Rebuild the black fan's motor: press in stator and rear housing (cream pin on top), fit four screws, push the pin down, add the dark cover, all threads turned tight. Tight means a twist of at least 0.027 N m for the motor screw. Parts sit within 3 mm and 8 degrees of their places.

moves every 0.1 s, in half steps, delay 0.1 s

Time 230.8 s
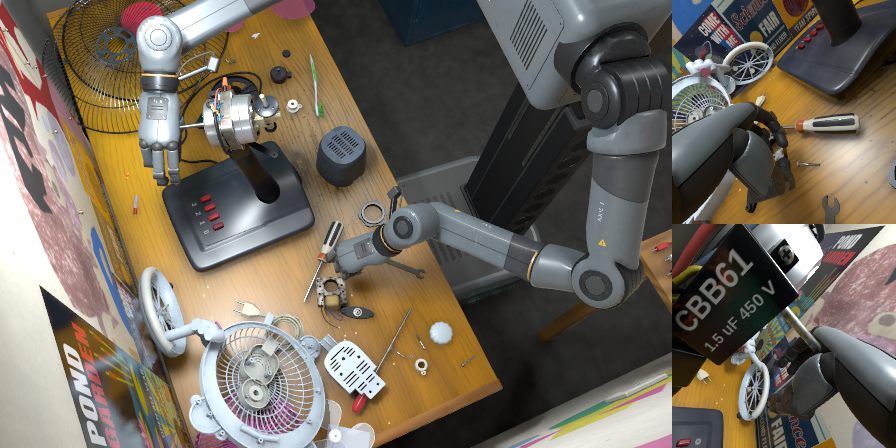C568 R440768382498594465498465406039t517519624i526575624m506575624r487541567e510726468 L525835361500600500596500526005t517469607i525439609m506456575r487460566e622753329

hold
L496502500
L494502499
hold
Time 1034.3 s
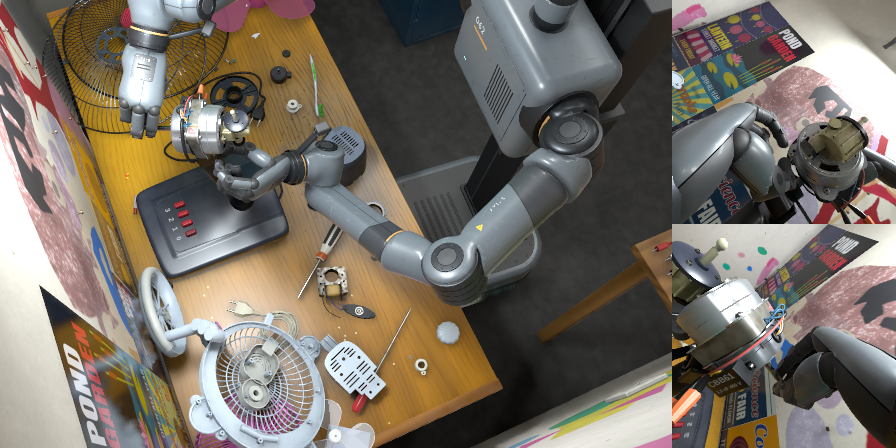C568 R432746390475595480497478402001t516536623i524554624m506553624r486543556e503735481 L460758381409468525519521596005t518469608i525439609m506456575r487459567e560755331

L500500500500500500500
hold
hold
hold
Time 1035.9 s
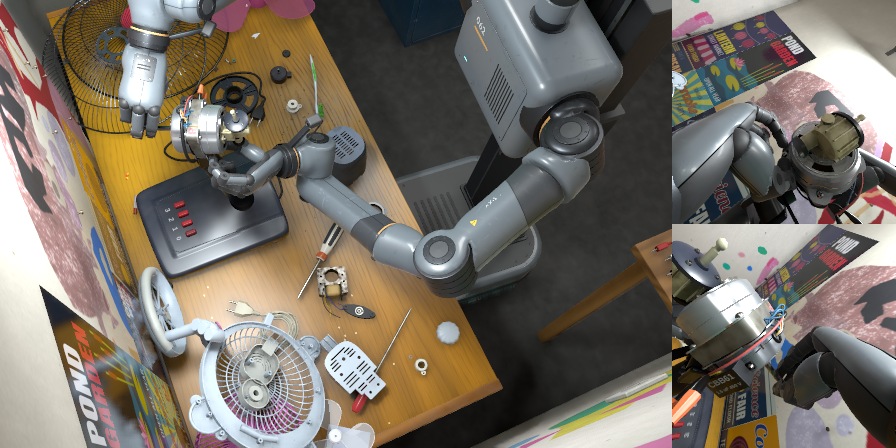C568 R432746390475595480497478402001t516536623i524554624m506553624r486543556e503735481 L458756381409464519513519597004t517468607i525439608m506456575r487459567e557757335

hold
hold
Li500499501
hold
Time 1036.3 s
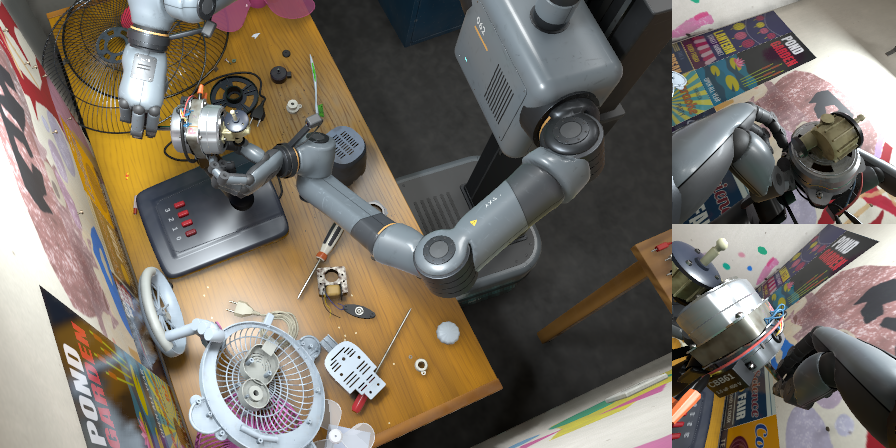C568 R432746390475595480497478402001t516536623i524554624m506553624r486543556e503735481 L458756381409464519513519597004t517468607i525440609m506456575r487459567e557757335

Lt501500500
hold
hold
hold
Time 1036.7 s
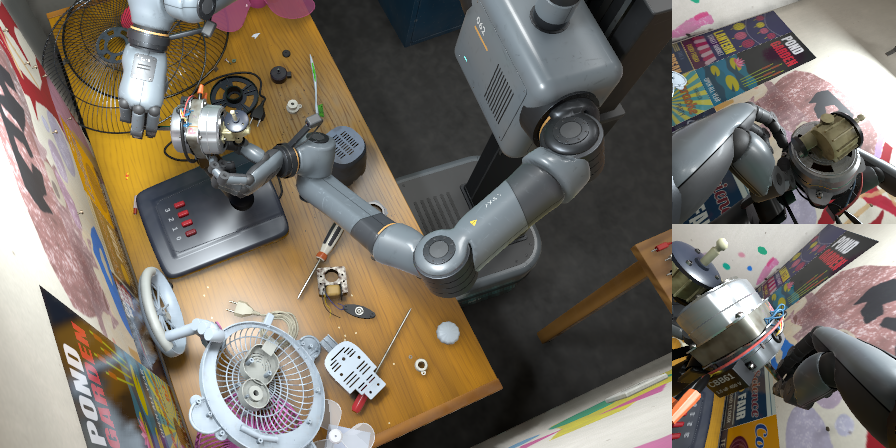C568 R432746390475595480497478402001t516536623i524554624m506553624r486543556e503735481 L458756381409464519513519597004t517468607i525440609m506456575r487459567e557757335

Li500498501
Lt500500501
hold
hold
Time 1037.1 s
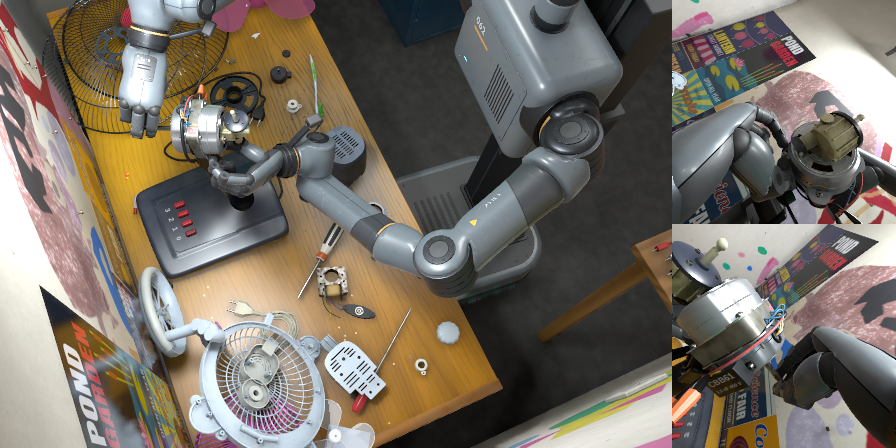C568 R432746390475595480497478402001t516536623i524554624m506553624r486543556e503735481 L458756381409464519513519597004t517468607i525439609m506456575r487459567e557757335

hold
Li500499502
hold
hold
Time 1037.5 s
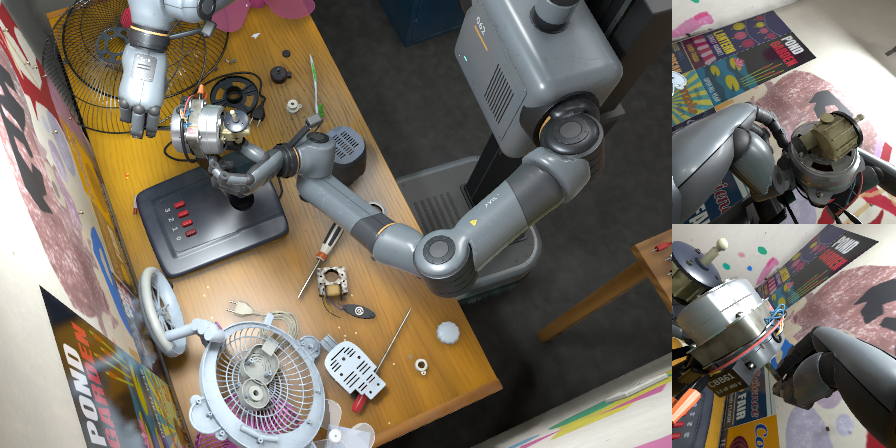C568 R432746390475595480497478402001t516536623i524554624m506553624r486543556e503735481 L458756381409464519513519597004t517468608i525439609m506456575r487459567e557757335

Lt501501500
Li500498501
hold
hold
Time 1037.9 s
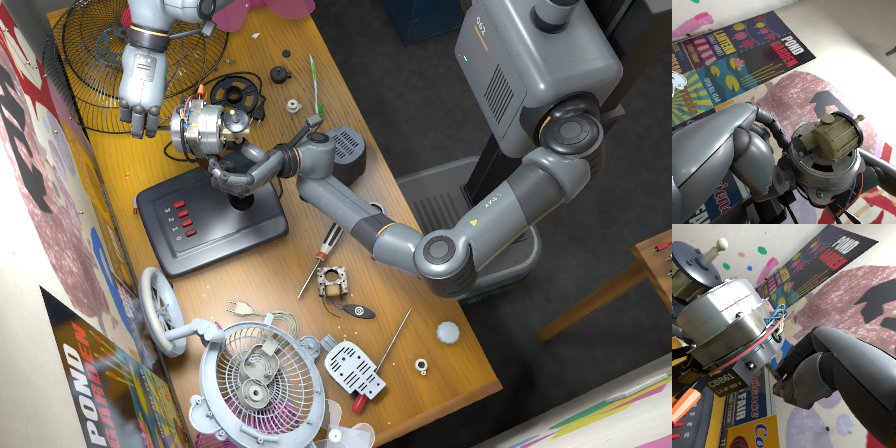C568 R432746390475595480497478402001t516536623i524554624m506553624r486543556e503735481 L458756381409464519513519597004t517468608i525439609m506456575r487459567e557757335

hold
Rt505531485i499489495m500483490
hold
hold
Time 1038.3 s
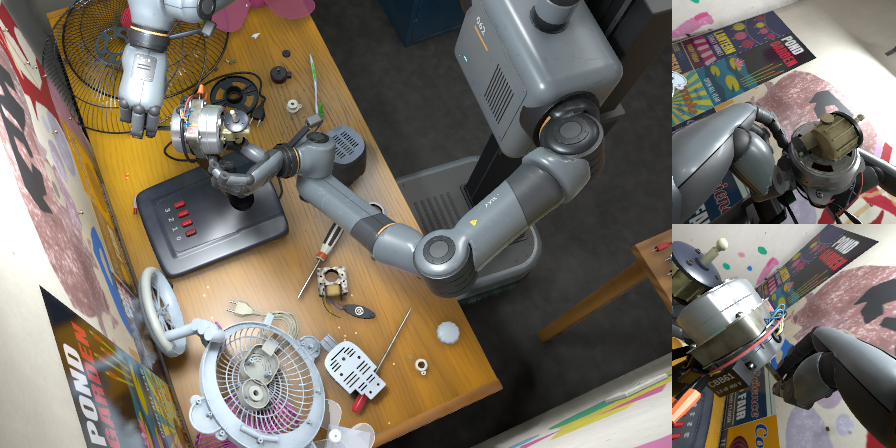C568 R432746390475595480497478402001t517536623i524554624m506553624r486543556e503735481 L458756381409464519513519597004t517468608i525439609m506456575r487459567e557757335

hold
hold
hold
Li500497501
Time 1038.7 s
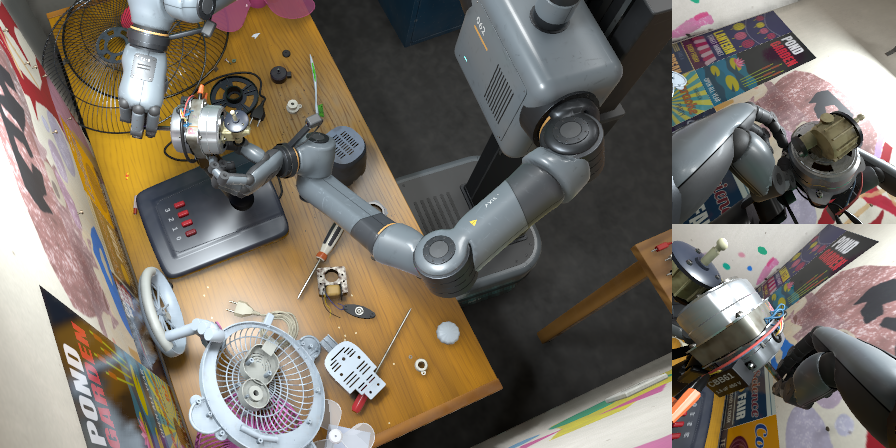C568 R432746390475595480497478402001t517536623i524554624m506553624r486543556e503735481 L458756381409464519513519597004t517468607i525439609m506456575r487459567e557757335

hold
Lt500501501
hold
Lt500502501i500498502
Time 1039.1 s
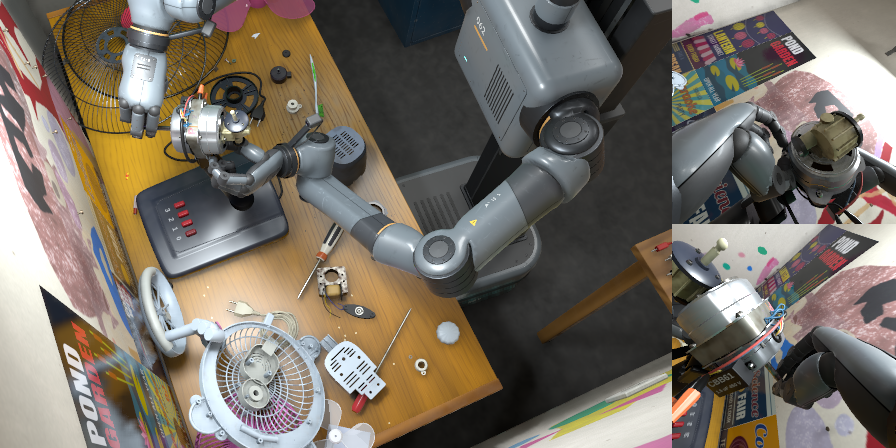C568 R432746390475595480497478402001t517536623i524554624m506553624r486543556e503735481 L458756381409464519513519597004t517468608i525438609m506456575r487459567e557757335

hold
hold
hold
Li500499502
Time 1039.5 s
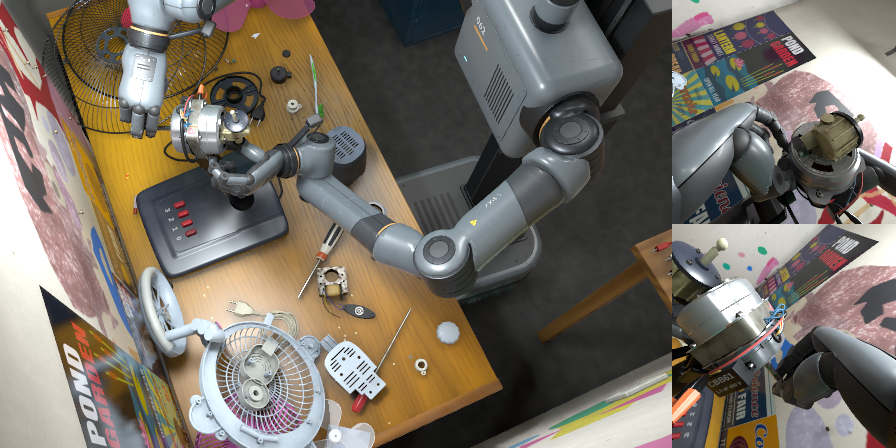C568 R432746390475595480497478402001t517536623i524554624m506553624r486543556e503735481 L458756381409464519513519597005t517468608i525439609m506456575r487459567e557757335

hold
hold
Li500498501
Lt500501500
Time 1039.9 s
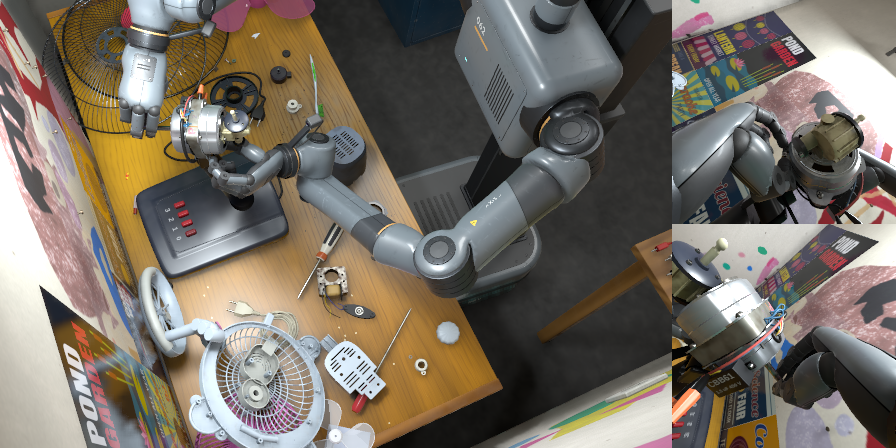C568 R432746390475595480497478402001t517536623i524554624m506553624r486543556e503735481 L458756381409464519513519597005t517469608i525439609m506456575r487459567e558757335

hold
hold
hold
hold
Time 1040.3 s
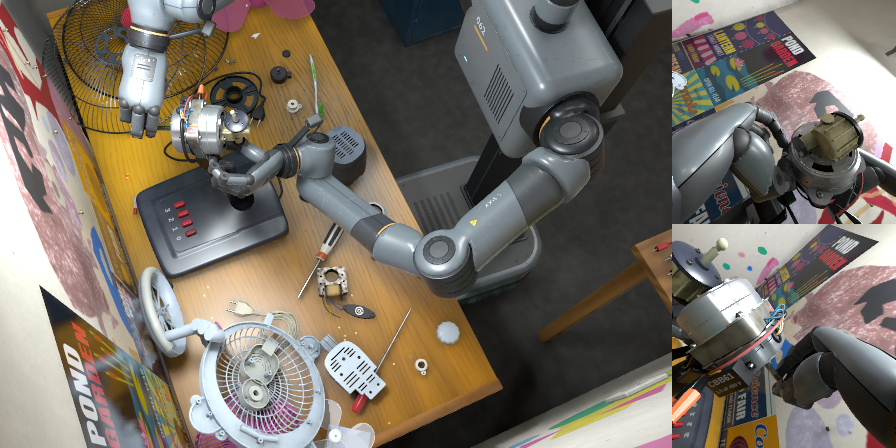C568 R432746390475595480497478402001t517536623i524554624m506553624r486543556e503735481 L458756381409464519513519597005t517469608i525439609m506456575r487459567e557757335

Lt501500500
hold
hold
hold
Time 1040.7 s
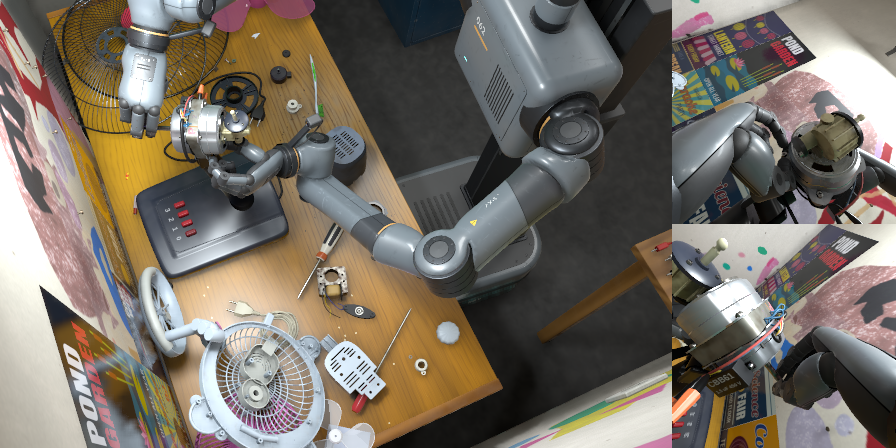C568 R432746390475595480497478402001t517536623i524554624m506553624r486543556e503735481 L458756381409464519513519597005t517469607i525439609m506456575r487459567e557757335

hold
Rt504531485i499490496m500484490
hold
Lt500500501
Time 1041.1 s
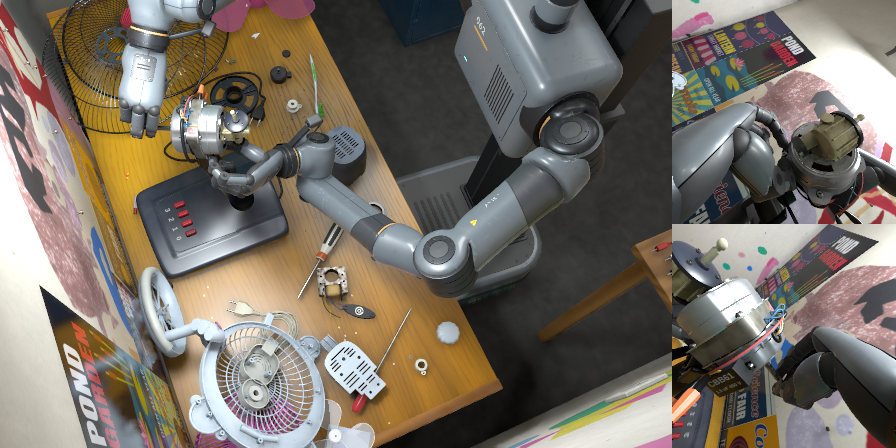C568 R432746390475595480497478402001t517536623i524554624m506553624r486543556e503735481 L458756381409464519513519597005t517469607i525439609m506456575r487459567e557757335

hold
hold
Li500499501
hold
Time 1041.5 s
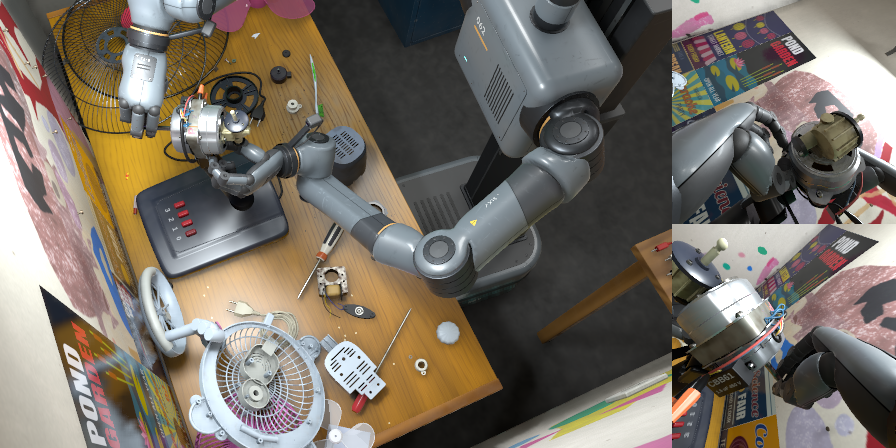C568 R432746390475595480497478402001t517536623i524554624m506553624r486543556e503735481 L458756381409464519513519597005t517468608i525439609m506456575r487459567e557757335

L497498501496500500500t500497500i500504501
L495496501484500500500t500495500i500505500
L495496501477502500500i499505500
L495498501484502500500i499505500
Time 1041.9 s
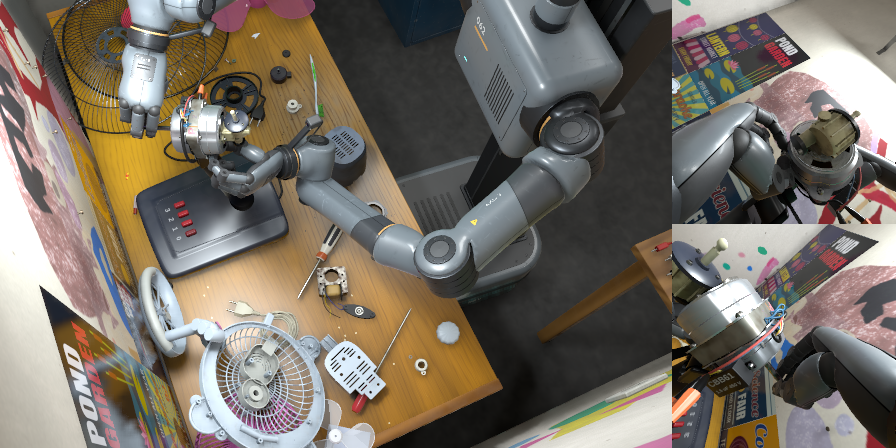C568 R432746390475595480497478402001t517536623i524554624m506553624r486543556e503735481 L458756382409466523513528595000t517465608i525443609m506456575r487459567e558755334

Lt501496497i500506496m500500499r500500499
Lt503484490i499516489m500500497r500500497
L496498502t505475482i498522481
Lt505475484i498522483m500500497r500500497
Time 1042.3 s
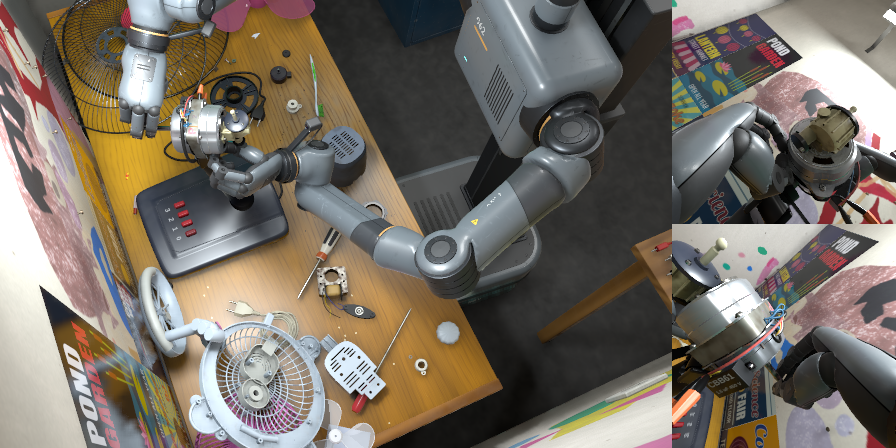C568 R432746390475595479497478402001t517536623i524554624m506553624r486543556e503735481 L458756382409467524514531594000t516462605i525447606m506456572r487459564e558755334

Lt506476485i498522483m500500497r500500497
Lm500500497r500500497
Lm500500497r500500497
Lt507476484i498522482m500500497r500500497
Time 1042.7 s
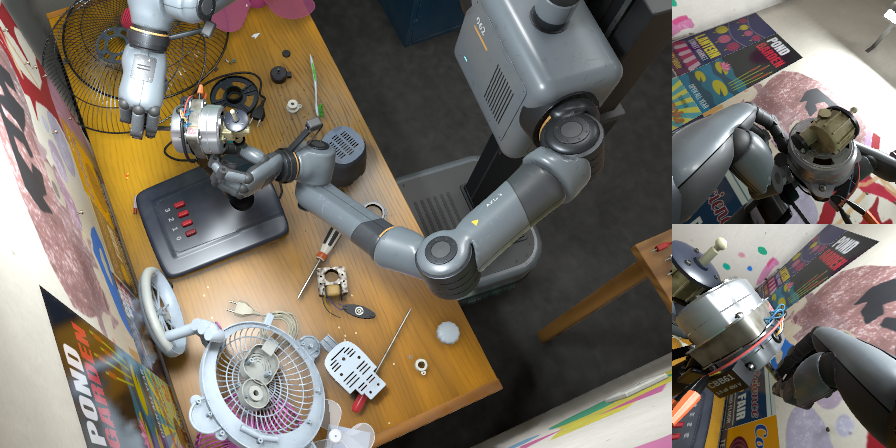C568 R432746390475595480497478402001t517536623i524554624m506553624r486543556e503735481 L458756382409467524514531594000t516462605i525447607m506456569r487459561e558755334

hold
Lm500500497r500499498
L497502501
L497504501
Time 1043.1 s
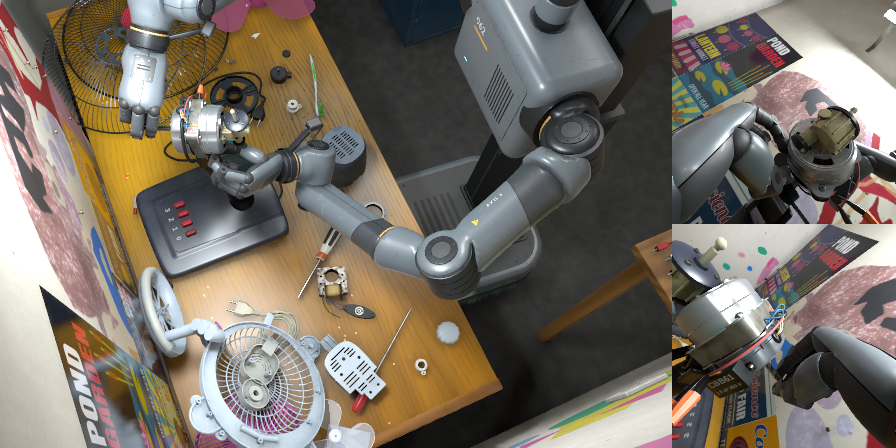C568 R432746390475595480497478402001t517536623i524554624m506553624r486543556e503735481 L458756382409467524514531594000t516461606i525447607m506456565r487458558e558755334

Lm500499498r500499499
hold
hold
L497508501
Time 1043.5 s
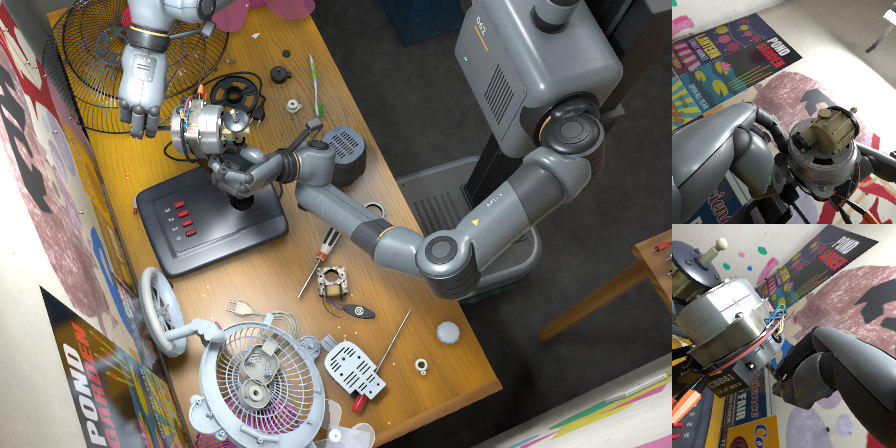C568 R432746390475595480497478402001t517536623i524554624m506553624r486543556e503735481 L458756382409467524514531594000t516461606i525447607m506455563r486457557e558755334

L497512501
hold
hold
hold
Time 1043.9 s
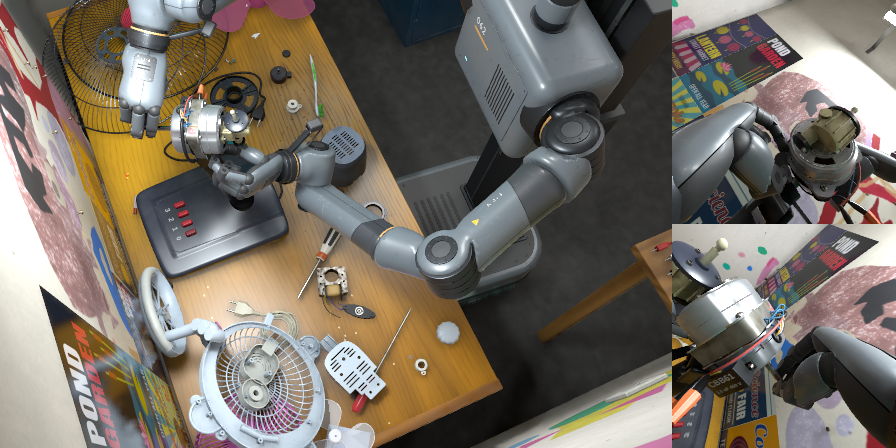C568 R432746390475595480497478402001t517536623i524554624m506553624r486543556e503735481 L458756381409466524514531594000t516461606i525447607m506455563r486457557e558755334

hold
L493512503
L493514503
hold
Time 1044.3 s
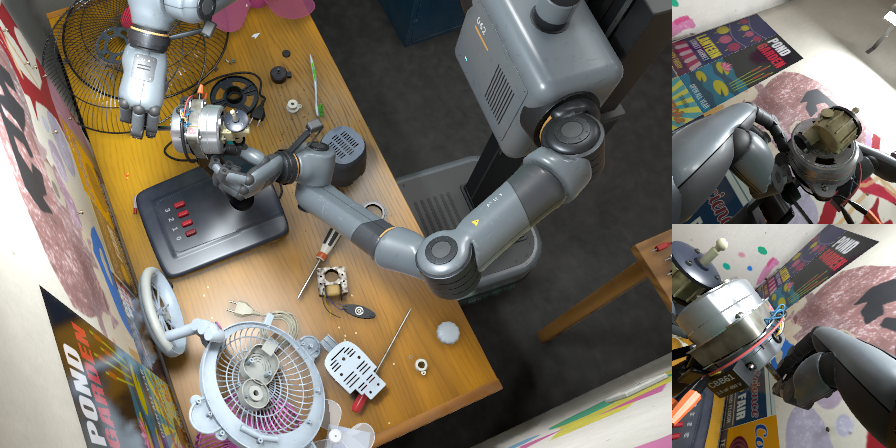C568 R432746390475595480497478402001t517536623i524554624m506553624r486543556e503735481 L458757381409466524514531594000t517461606i525447607m506455563r486457557e558755334

hold
L496512502i498522483
L497504501501498498500t503488493i499512493
L498498499505498499500t500501500i500501500
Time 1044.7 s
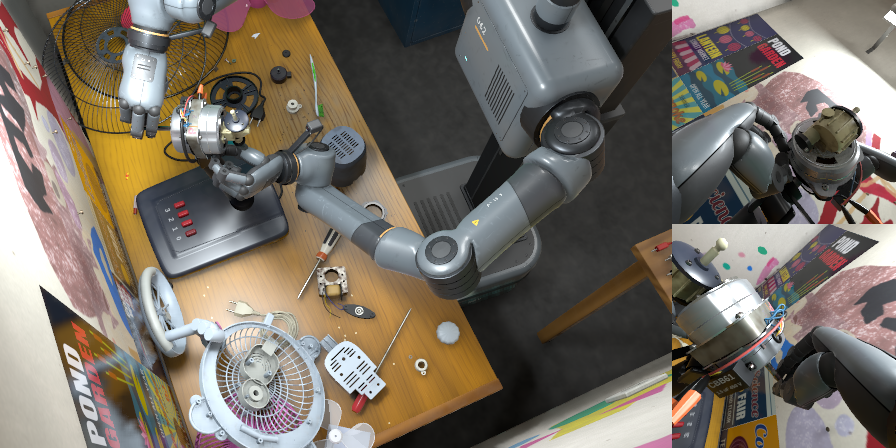C568 R432746390475595480497478402001t517536623i524554624m506553624r486543556e503735481 L458757381409466524513530594000t517461607i524447607m506455563r486457557e558755334

L501498498509498501500i500499500
L503500499509498501500t500502500i500498500
L505502499509498501500t500502500i500497500
R500498500 L511504497509500501500t500503500i500497500
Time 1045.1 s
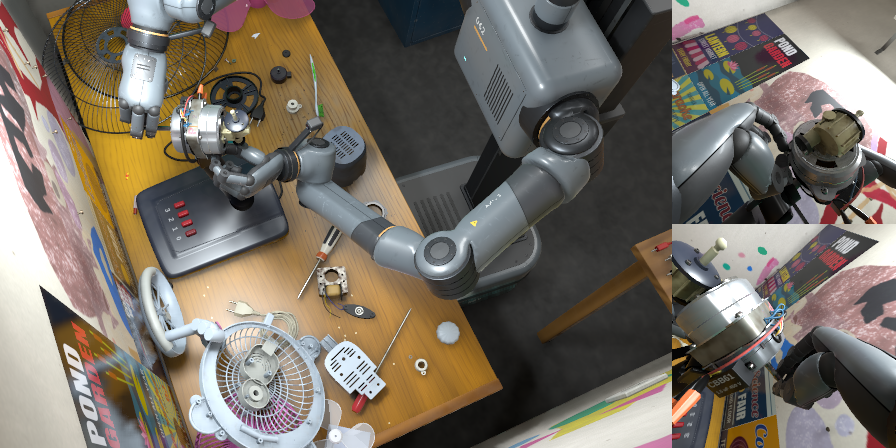C568 R432746390475595480497478402001t517536623i524554624m506553624r486543556e503735481 L459757381409465521512524596000t516464607i525445607m506455563r486457557e558757334

R501498498 L512504500508508498500t501505500i501495501m500501505r500501504
L509504501508514495500t501504500m500500506r500501505
L505502499505510496500i500497501m500500506r500501505
Rt503531485m500484492 Lt500501501m500500506r500501505
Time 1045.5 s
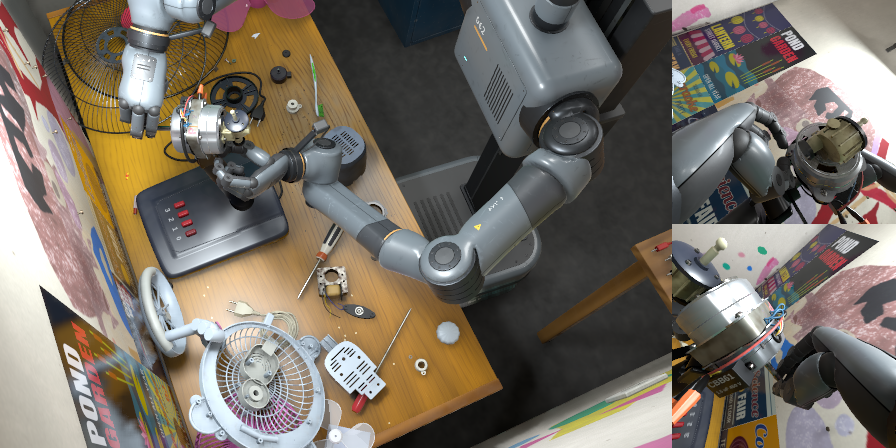C568 R432746390475595480497478402001t517536623i524554624m506553624r486543556e503735481 L460758381409466525519519596004t517468607i525440608m506455569r487459562e560756331

Li500499501r500501505
Lm500501504
hold
hold
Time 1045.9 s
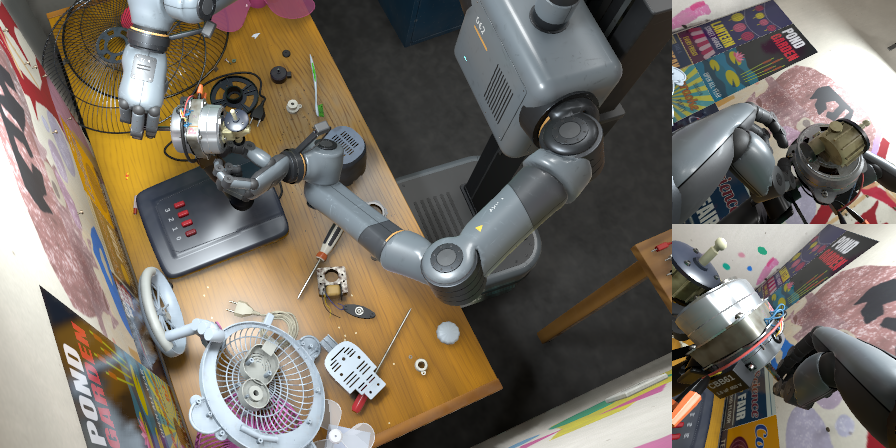C568 R432746390475595480497478402001t516536623i524554624m506554624r486543556e503735481 L460758381409466525519518596005t517469608i525439609m506456574r487460566e561756331

R500498500
hold
R499498502 L501498503
hold
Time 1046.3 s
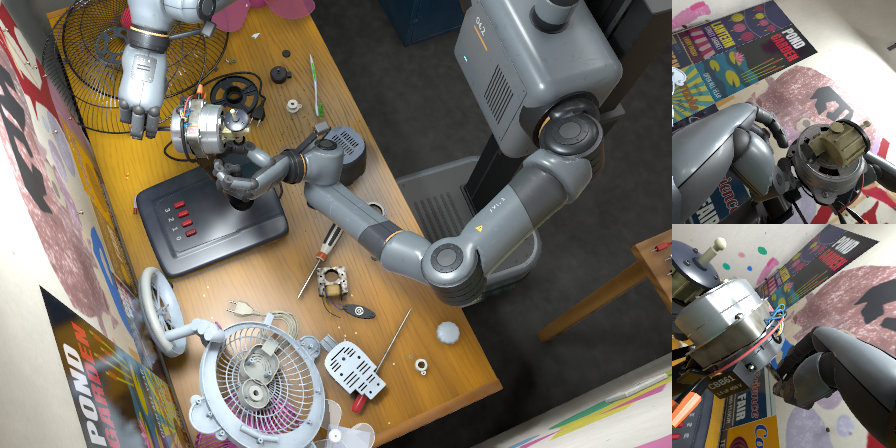C568 R432746390475595480497478402001t516537623i524554624m506554624r486543556e503735481 L461758381409466525519519596004t517469608i525439609m506456575r487460567e561756331

hold
L500500500
hold
hold
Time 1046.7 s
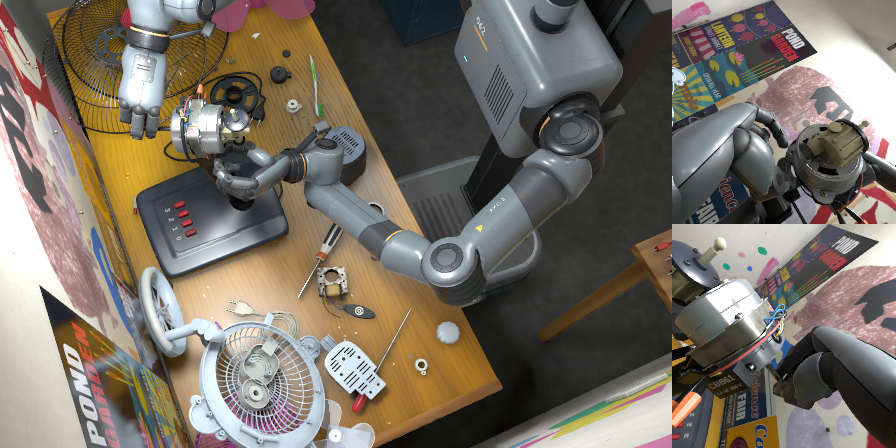C568 R432746390475595480497478402001t516537623i524554624m506554624r486543556e503735481 L461758381409466525519519596004t517469608i525439609m506456575r487460567e560756331

hold
hold
hold
hold
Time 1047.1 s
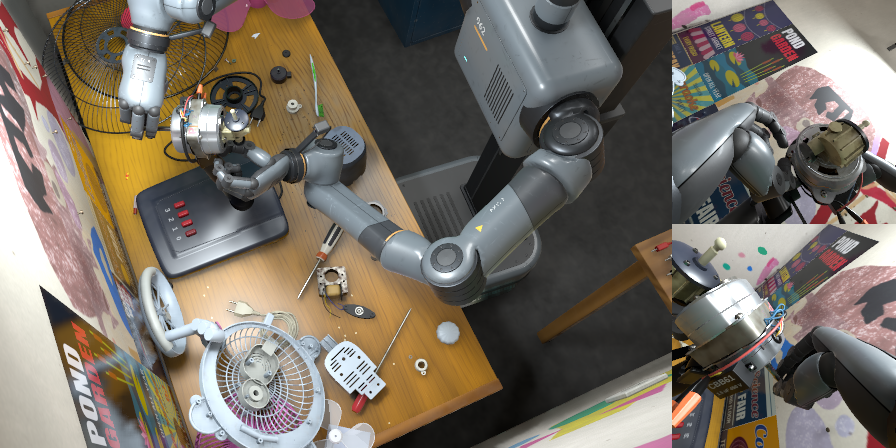C568 R432746390475595480497478402001t516537623i524554624m506554624r486543556e503735481 L461758381409466525519519596004t517469608i525439609m506456575r487460567e560756331

Rt504531485m500483490
hold
hold
hold
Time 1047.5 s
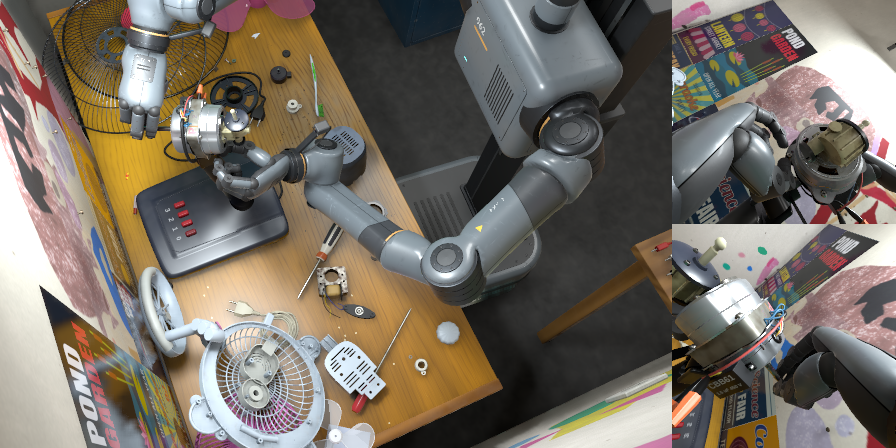C568 R432746390475595480497478402001t516537623i524554624m506554624r486543556e503735481 L460758381409466525519518596004t517469608i525439609m506456575r487460567e560756331

hold
hold
hold
hold
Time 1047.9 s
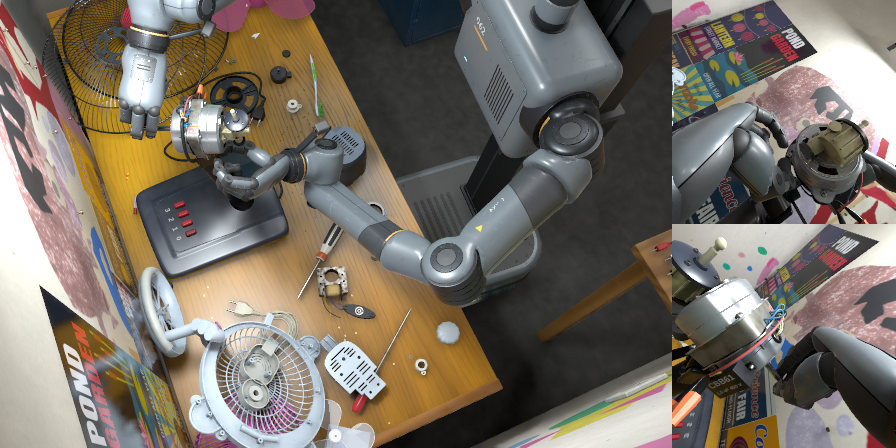C568 R432746390475595480497478402001t516537623i524554624m506554624r486543556e503735481 L460758381409466525519518596004t517469608i525439609m506456575r487460567e560756331

hold
hold
hold
hold
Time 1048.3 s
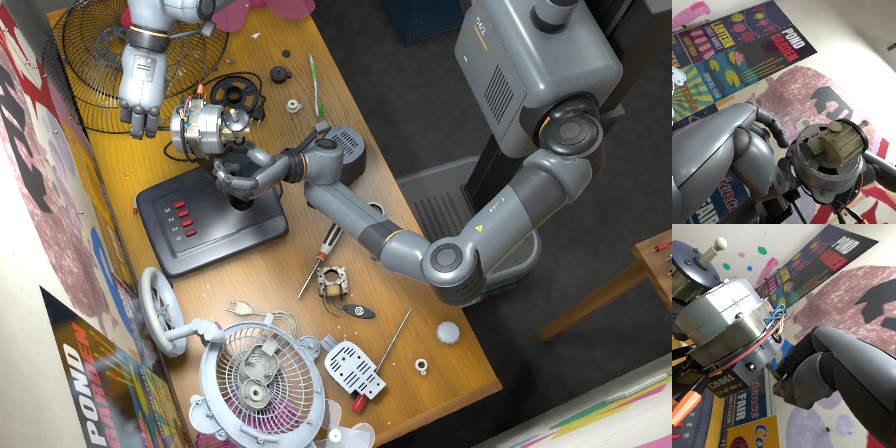C568 R432746390475595480497478402001t516537623i524554624m506554624r486543556e503735481 L460758381409466525519519596004t517469608i525439609m506456575r487460567e560756331

hold
hold
hold
hold
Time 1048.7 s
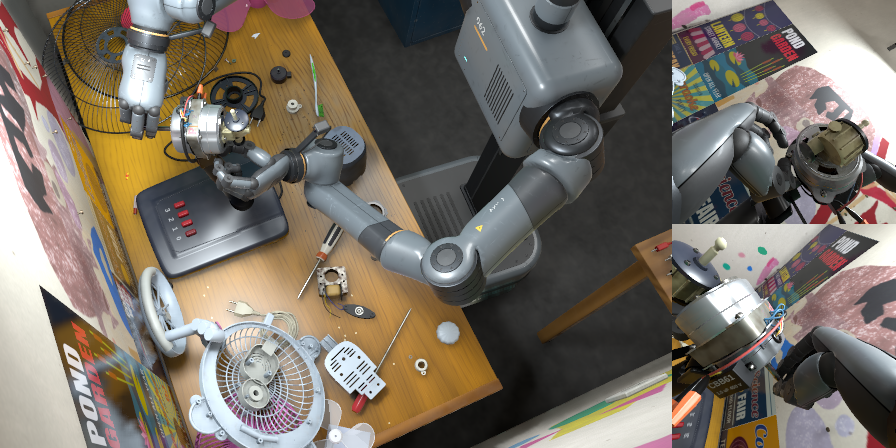C568 R432746390475595480497478402001t516537623i524554624m506554624r486543556e503735481 L460758381409466525519519596004t517469608i525439609m506456575r487460567e560756331

hold
hold
hold
hold
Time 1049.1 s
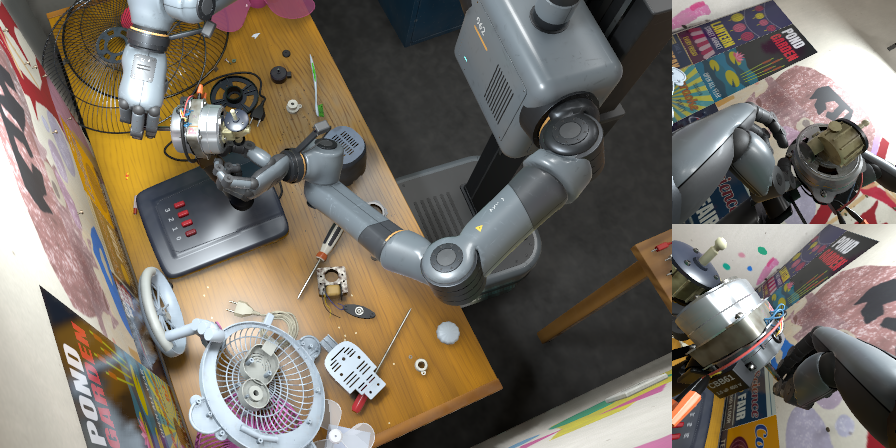C568 R432746390475595480497478402001t516537623i524554624m506554624r486543556e503735481 L460758381409466525519519596004t517469608i525439609m506456575r487460567e560756331

hold
hold
hold
hold
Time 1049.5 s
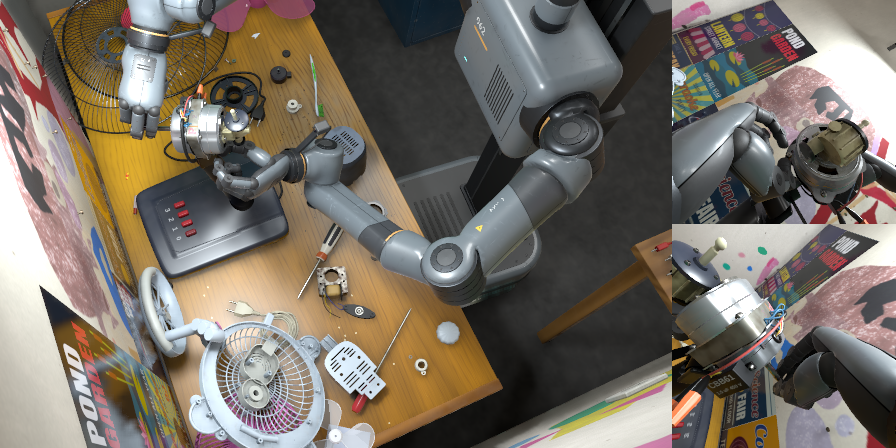C568 R432746390475595480497478402001t516537623i524554624m506554624r486543556e503735481 L460758381409466525519519596004t517469608i525439609m506456575r487460567e560756331

hold
hold
hold
hold
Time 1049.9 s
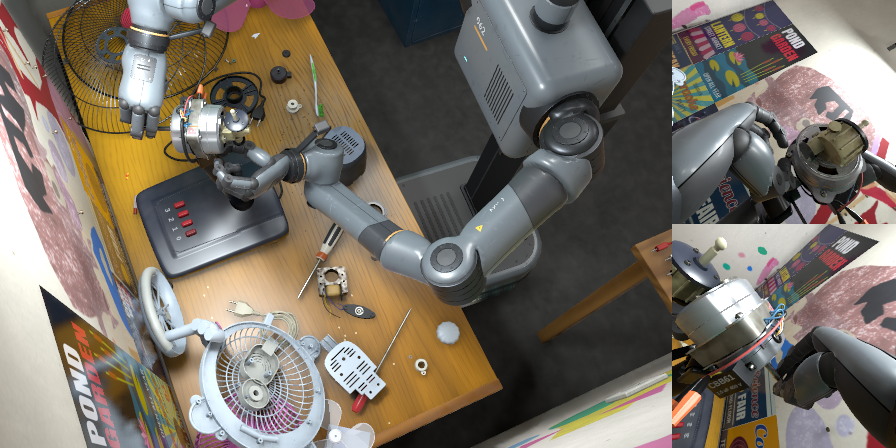C568 R432746390475595480497478402001t516537623i524554624m506554624r486543556e503735481 L460758381409466525519519596004t517469608i525439609m506456575r487460567e560756331

hold
hold
L500500500497500501500
L496496500486494503500
